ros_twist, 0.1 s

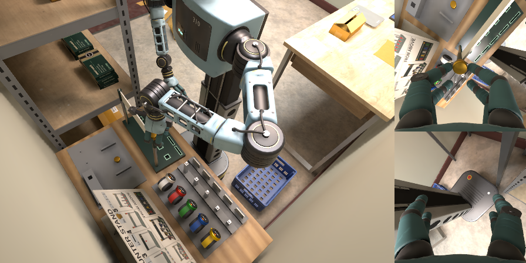R 63 -168 762, 6 61 -79, 63 -64 -45, 112, tips 19 -66 131, 19 66 131, -19 66 131, -19 -66 131. L 360 185 1132, 0 0 -100, -79 -62 0, 26, tips 19 21 131, 19 -21 131, -19 -22 131, -19 21 131. Base. Camera 555 580 1880, -36 -39 -85, -82 57 9

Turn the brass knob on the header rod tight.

right_twist: {linear: {x: 0.000, y: 0.000, z: 0.000}, angular: {x: 0.00, y: 0.00, z: 0.00}}
right_gripper: {position: 0.112}
right_thumb: {thumb_x: 0.000, thumb_y: 0.000, thumb_z: 0.000}
right_index: {index_x: 0.000, index_y: 0.000, index_z: 0.000}
right_middle: {middle_x: 0.000, middle_y: 0.000, middle_z: 0.000}
right_ring: {ring_x: 0.000, ring_y: 0.000, ring_z: 0.000}
left_twist: {linear: {x: 0.006, y: 0.009, z: 0.000}, angular: {x: 0.00, y: 0.01, z: -0.57}}
left_gripper: {position: 0.008}
left_thumb: {thumb_x: 0.000, thumb_y: -0.019, thumb_z: 0.000}
left_index: {index_x: 0.000, index_y: 0.000, index_z: 0.000}
left_middle: {middle_x: 0.000, middle_y: 0.016, middle_z: 0.000}
left_ring: {ring_x: 0.000, ring_y: -0.010, ring_z: 0.000}
cmd_vel: {linear: {x: 0.000, y: 0.000}, angular: {z: 0.00}}
